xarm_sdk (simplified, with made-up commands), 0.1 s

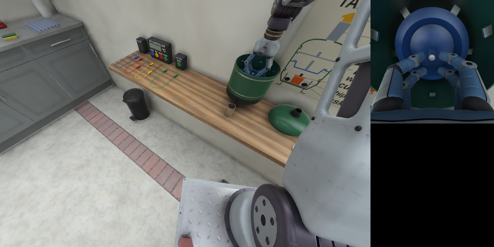R 852 -63 191, 0 1 -100, 48 88 0, 26, tips 18 -21 146, 18 21 147, -18 20 146, -18 -20 146. Camera 248 199 559, 56 7 -82, 13 -99 0
arm.set_servo_cartesian([852.2, -62.8, 190.5, 179.9, -0.4, 151.2])
arm.set_gripper_position(178)
arm.move_thumb(18.5, -21.2, 146.5)
arm.move_index(18.4, 21.2, 146.7)
arm.move_middle(-18.4, 19.8, 146.2)
arm.move_ring(-18.4, -19.7, 146.2)

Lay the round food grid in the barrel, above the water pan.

arm.set_servo_cartesian([852.3, -62.8, 222.9, 179.8, -0.3, 151.2])
arm.set_gripper_position(170)
arm.move_thumb(18.4, -20.3, 146.3)
arm.move_index(18.4, 20.7, 146.5)
arm.move_middle(-18.4, 19.2, 146.2)
arm.move_ring(-18.4, -19.1, 146.3)
